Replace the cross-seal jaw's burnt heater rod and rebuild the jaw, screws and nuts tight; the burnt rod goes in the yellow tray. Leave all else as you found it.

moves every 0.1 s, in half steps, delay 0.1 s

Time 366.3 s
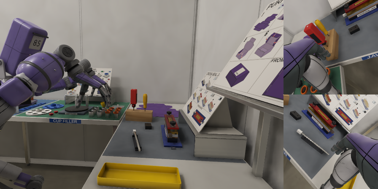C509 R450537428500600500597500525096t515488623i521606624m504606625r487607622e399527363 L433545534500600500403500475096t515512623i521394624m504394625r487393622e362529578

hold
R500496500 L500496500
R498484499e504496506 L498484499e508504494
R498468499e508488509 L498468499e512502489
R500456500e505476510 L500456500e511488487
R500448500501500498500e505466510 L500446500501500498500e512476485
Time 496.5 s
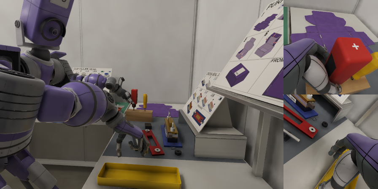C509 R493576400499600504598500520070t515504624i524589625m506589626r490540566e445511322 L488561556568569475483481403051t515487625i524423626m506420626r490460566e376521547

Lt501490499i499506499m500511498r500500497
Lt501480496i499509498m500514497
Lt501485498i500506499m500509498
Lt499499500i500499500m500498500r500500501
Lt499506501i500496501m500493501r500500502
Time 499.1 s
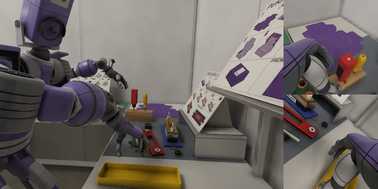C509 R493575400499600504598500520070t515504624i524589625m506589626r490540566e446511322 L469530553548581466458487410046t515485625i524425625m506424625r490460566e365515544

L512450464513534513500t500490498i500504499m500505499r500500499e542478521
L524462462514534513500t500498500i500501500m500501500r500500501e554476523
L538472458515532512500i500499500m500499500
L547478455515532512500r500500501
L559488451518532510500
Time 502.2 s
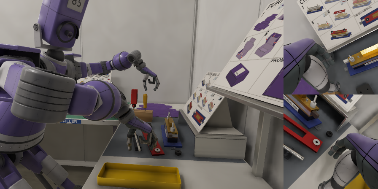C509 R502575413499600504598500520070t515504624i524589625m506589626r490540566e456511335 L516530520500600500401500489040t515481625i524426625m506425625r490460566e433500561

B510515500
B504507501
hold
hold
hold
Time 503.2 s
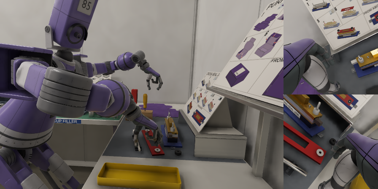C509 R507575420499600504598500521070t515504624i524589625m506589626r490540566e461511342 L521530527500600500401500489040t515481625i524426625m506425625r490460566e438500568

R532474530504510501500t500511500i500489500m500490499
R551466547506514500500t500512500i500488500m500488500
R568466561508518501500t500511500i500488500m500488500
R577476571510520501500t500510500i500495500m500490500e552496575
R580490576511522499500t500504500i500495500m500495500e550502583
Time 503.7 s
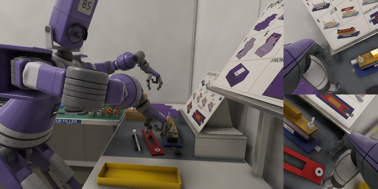C509 R519569431499600510600500509043t515517624i524575625m506575625r490540566e468510351 L521530527500600500401500489040t515481625i524426625m506425625r490460566e438500568

R575502570509520499500t500502500i500496500m500497500e542510582
R568510566509518499500t500499500i500499500m500499500e533514577
R548522550507514498500t500505499i500498499m500497499r500500499
R530534536t500502500i500499500m500499500r500499500
R514540522503504499500t500504500i500497500m500498500r500500499
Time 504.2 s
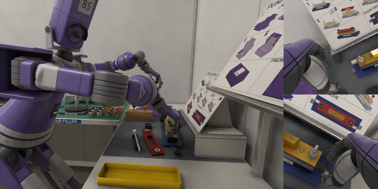C509 R536571447500599517600501494033t515522624i524571625m506570625r490540566e479512371 L521530527500600500401500489040t515481625i524426625m506425625r490460566e438500568

R504538514t500510498i499494499m500495499r500500498
R499526508t499500500i500499500m500501500r500500501
Ri500502500r500500501
hold
hold
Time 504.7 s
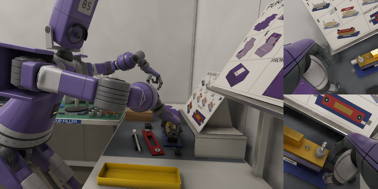C509 R537577450501598518600500493030t515525624i523569625m506570625r490540566e480517376 L521530527500600500401500489040t515481625i524426625m506425625r490460566e438500568

Rt500502500i500498500m500498500
Rt500505500i500496500m500496500
Rm500496500
Rt500504500i500496500m500496500
Rt500504500i500496500m500496500
Ri500496500m500496500
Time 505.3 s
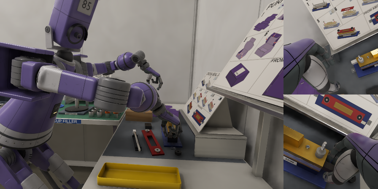C509 R537578450501598518600500493023t515529624i523566625m506566625r490540566e480517376 L521530527500600500401500489040t515481625i524426625m506425625r490460566e438500568

Rt500503500i500496500m500496500
Rt500503500i500496500m500496500
Rt500504500i500496500m500495500
Rt500504500i500500501m500501500
Rt502516494i499493497m500492496r500500499
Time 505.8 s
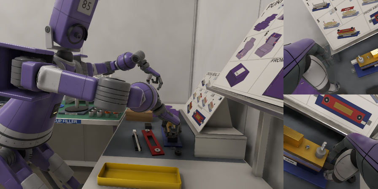C509 R537577450501598518600500493014t515532624i524561625m506561626r490540566e480517376 L521530527500600500401500489040t515481625i524426625m506425625r490460566e438500568

Rt504533484i497484493m499484491r500500497
R501502496t507543473i496476488m499477486
R500500481t506542475m498477487r500500497
R498500463i496476489r500500497
R498498451
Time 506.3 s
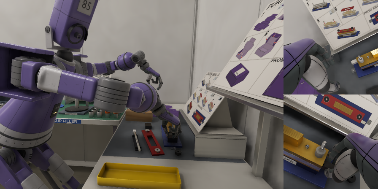C509 R537578449501598518600500493009t515536623i524561625m505561624r490540563e479517374 L521530527500600500401500489040t515481625i524426625m506425625r490460566e438500568

R498500444r500500497e484490454
R497500429
R496498418500498500500t505542474i492478490m496478488r500501497
R495500410
R495500410e462488432
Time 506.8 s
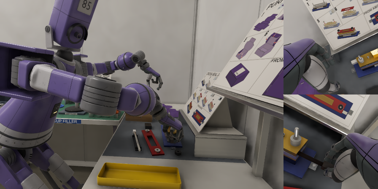C509 R536578432501598517600500493009t517535624i528559625m508560624r490540559e473516361 L521530527500600500401500489040t515481625i524426625m506425625r490460566e438500568

R496500408r500501498e459486435
R496498408e456488438
R496498408e456490445
R496500408i491477489r500501499e451492445
R495498416500496500500e455488453
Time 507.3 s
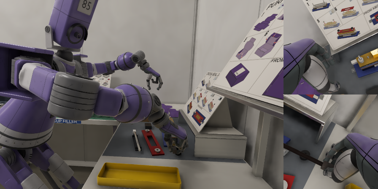C509 R535578408501598517600500493009t517535624i528559625m508560624r490542556e462513344 L521530527500600500401500489040t515481625i524426625m506425625r490460566e438500568

R494500430500490500500
R495500454500478500500
R495500477502468501500
R496498488504464501500
R497500490502462501500
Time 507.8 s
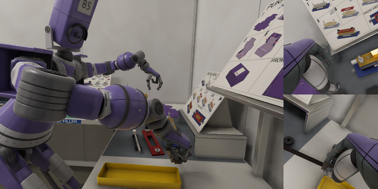C509 R533578393499598518600500508009t516536624i525560625m508560624r490543555e453511336 L521530527500600500401500489040t515481625i524426625m506425625r490460566e438500568

R496500488502462501500
R496500488502462501500
R495498490502462501500
R494500492502462501500
R495500490501462503500
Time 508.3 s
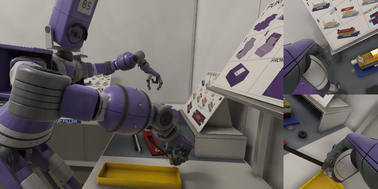C509 R531578390492598517592500540009t516536624i525560625m508560624r490543555e452511335 L521530527500600500401500489040t515481625i524426625m506425625r490460566e438500568

R495500490501460503500e509510510
R497498490504460501500
R496498492504460501500
R494502492501462503500
R494500492501462503500
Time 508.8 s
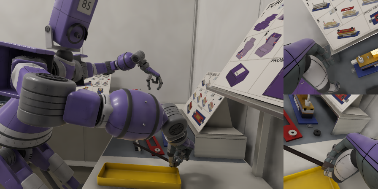C509 R530578388485598515572500569009t516536623i525560625m508560624r490543555e454514337 L521530527500600500401500489040t515481625i524426625m506425625r490460566e438500568

R495500490501462503500
R495500490501462503500
R495500490499462502500
R494498492499462502500
R494498492501462503500
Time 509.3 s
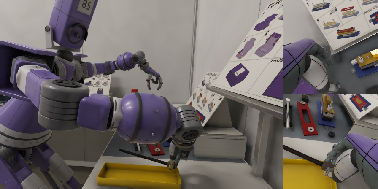C509 R528578385479597510545500589009t516536623i525560625m508560624r490543555e460517343 L521530527500600500401500489040t515481625i524426625m506425625r490460566e438500568

R494500492501462503500e534498537
R494500492501462503500
R496498492499466502500
R498500495499478502500
hold
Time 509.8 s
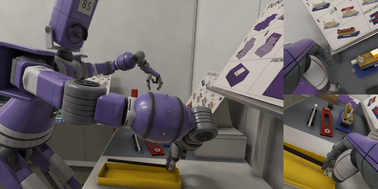C509 R527578383476597503513500599009t516536623i525560625m508560624r490543555e468518352 L521530527500600500401500489040t515481625i524426625m506425625r490460566e438500568

R500500500
hold
R500502500
R496512499499502497500
R494524498499502496500
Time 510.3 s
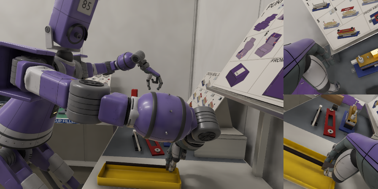C509 R527578382475597502509500600009t516536623i525560625m508560624r490543555e469518354 L521530527500600500401500489040t515481625i524426625m506425625r490460566e438500568

R495530496
R499532497
R500532500
R500528500500500500500t504533483i496482492m497484492
R500516500t501512496i498494498m499494498
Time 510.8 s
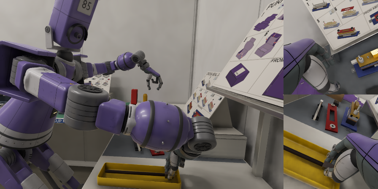C509 R526585382477597502510500600009t516536623i525560625m508560624r490543555e468522353 L521530527500600500401500489040t515481625i524426625m506425625r490460566e438500568

Rt500499500i500501500m501500500
Rt500499500i500501500m502501500
Rt500499500i501502500m501502500
Rt500499500i500502500m500502500
Rt500498500i500503500m500503500
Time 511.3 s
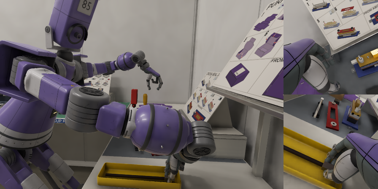C509 R526588382478597502510500600014t516532624i525562625m508562625r490543555e468523354 L521530527500600500401500489040t515481625i524426625m506425625r490460566e438500568

Rt500498499i500502500
Ri500499500m500501500r500500501
Rt500499500i499499500m499499500r500499505
Rt499499501m499499500
Rr500499505
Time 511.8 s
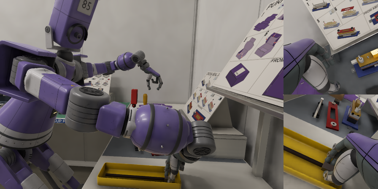C509 R526587382478597502510500600018t516530623i525563625m508564625r490543557e468523354 L521530527500600500401500489040t515481625i524426625m506425625r490460566e438500568

Rm499500500r500499505
R500496500r500499505
R500476500r500499504
R499452502t500497500i500504500m500503500
R497434508501502498500t500495500i500506500m500506500e490462473
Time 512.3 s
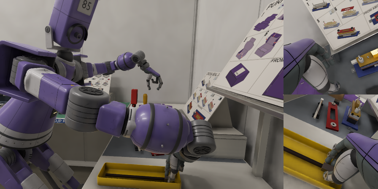C509 R526586382477597502510500600019t515530624i524563625m506564625r490541565e468522354 L521530527500600500401500489040t515481625i524426625m506425625r490460566e438500568

R495430515501508498500
R483446543500518494500
R474472569501528492500
R467486584503534491500
R465490589504536489500e461484459
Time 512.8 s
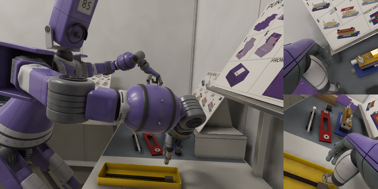C509 R523572390482598504521500598029t515525624i524569625m506569625r490540566e461515344 L521530527500600500401500489040t515481625i524426625m506425625r490460566e438500568

R462492593504536489500
R464494591502536488500
R464496591502536488500
R464496591502534488500
R462498593500534487500
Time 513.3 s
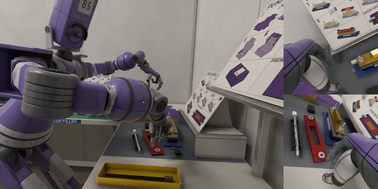C509 R515570414494599508551496586029t515525624i524569625m506569625r490540566e455510338 L521530527500600500401500489040t515481625i524426625m506425625r490460566e438500568

R462500593498536489500
R464500591498536489500
R469500591500536487500
R468502593498536487500
R468504593498538489500e559544599
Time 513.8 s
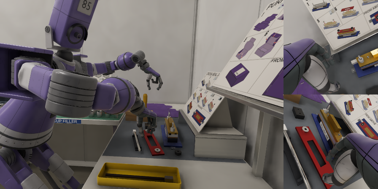C509 R507570438507600506574491567029t515525624i524569625m506569625r490540566e464513347 L521530527500600500401500489040t515481625i524426625m506425625r490460566e438500568

R468508595496538488500e559540618
R469512591493536489500e551540629
R466516592493536489500e540542647
R467518590493536489500e525540648
R467520590492534491500e509536653
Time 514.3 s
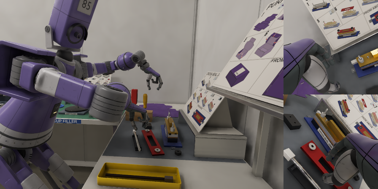C509 R499572462517598498590485540029t515525624i524569625m506569625r490540566e478524377 L521530527500600500401500489040t515481625i524426625m506425625r490460566e438500568

R467522590491534490500e490542651
R472520575492530491500e474552626
R479514556494522494500e467548590
R488508530497512497500e477528549
hold
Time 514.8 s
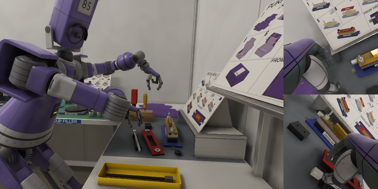C509 R492577481522597486597480515029t515525624i524569625m506569625r490540566e476536411 L521530527500600500401500489040t515481625i524426625m506425625r490460566e438500568

hold
hold
R504506501497500514500
R506514500497500527500
R507522498496498530500
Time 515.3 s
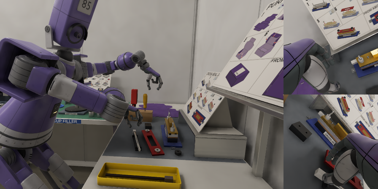C509 R492577483520597485597482514029t515525624i524569625m506569625r490540566e475537413 L521530527500600500401500489040t515481625i524426625m506425625r490460566e438500568

R505528498496498524500
R503534497497500514500
R501534498
R500522500
hold
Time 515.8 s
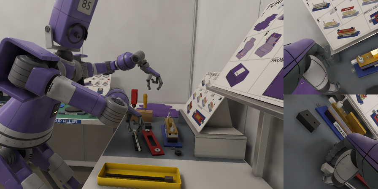C509 R492585482502598483599500514029t515525624i524569625m506569625r490540566e473540411 L521530527500600500401500489040t515481625i524426625m506425625r490460566e438500568

R500502500
Rt500503500i500498500m500499501
Rt500506500i500495500m500496501
hold
Rt500505500i500495500m500495500
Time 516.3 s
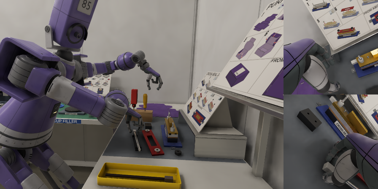C509 R492586482503599483599500514025t515527624i524567625m506568625r490540566e473541411 L521530527500600500401500489040t515481625i524426625m506425625r490460566e438500568

Rt500504500i500495500m500494500
Rt500504500i500495500m500494500
Rt500504500i500495500m500494500
Rt500499500i499495500m500499499
Rt502518494i498492497m499491496r500500499
